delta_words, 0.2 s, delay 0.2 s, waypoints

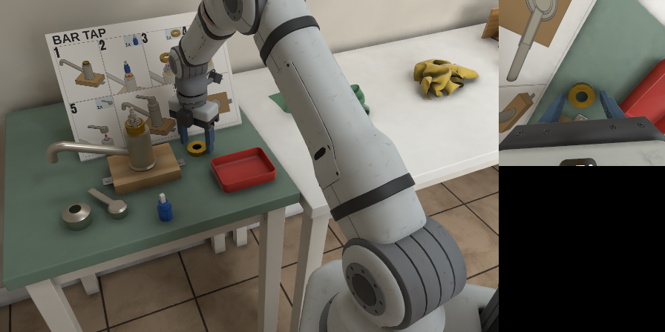R -132 662 855, 0 100 0, 87 0 -49, 66. Base. Camera 687, 0 65 76, 100 0 0

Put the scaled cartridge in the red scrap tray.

R left 5 up 66 near 3 cw 22 close 40 B500500500
